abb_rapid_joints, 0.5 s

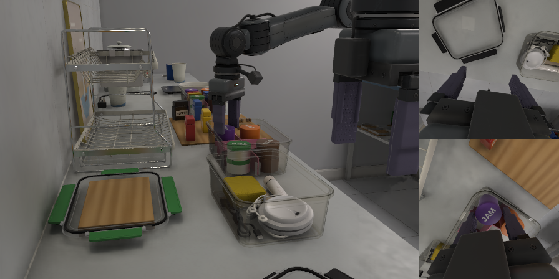R joints 3 0 -13 79 -5 -82 64, 431 -153 75, 0 0 -100, -72 -69 0, 59. L joints 3 3 20 98 8 -102 -29, 419 409 197, 0 0 -100, 0 -100 0, 94. Torso joints 757. Base. Camera 674 758 324, -20 -93 -29, -98 21 0
T_ROB_R: MoveAbsJ [3.1,-0.1,-13.1,79.3,-5.1,-82.3,64.2], vmax, fine, tool0;
T_ROB_R: g_MoveTo 59.1;
T_ROB_L: MoveAbsJ [2.8,2.9,20.3,98.0,8.5,-101.7,-28.8], vmax, fine, tool0;
T_ROB_L: g_MoveTo 94.0;
Set_torso [756.8];
Set_base [0.0,0.0,0.0];

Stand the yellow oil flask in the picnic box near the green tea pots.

T_ROB_R: MoveAbsJ [1.2,0.6,-3.4,87.3,-13.7,-88.3,51.5], vmax, fine, tool0;
T_ROB_R: g_MoveTo 68.1;
